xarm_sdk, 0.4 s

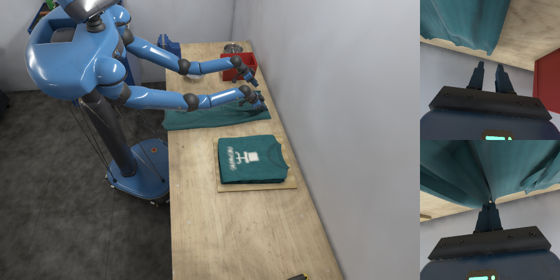R 865 -75 923, 70 4 -72, 2 100 7, 4. L 854 118 956, 67 -7 -74, 1 100 -9, 28. Base. Camera 344 -1028 1991, 11 57 -81, 99 -15 3
right.set_servo_cartesian([865.3, -74.7, 923.2, 174.4, 43.9, 175.1])
right.set_gripper_position(34)
left.set_servo_cartesian([853.5, 118.1, 955.9, -173.2, 41.6, -176.2])
left.set_gripper_position(252)
base.move(0.0, 0.0, 0.0)

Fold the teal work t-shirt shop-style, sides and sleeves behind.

right.set_servo_cartesian([865.9, -73.9, 912.6, 174.4, 43.9, 175.1])
right.set_gripper_position(134)
left.set_servo_cartesian([853.5, 118.1, 956.0, -173.2, 41.6, -176.2])
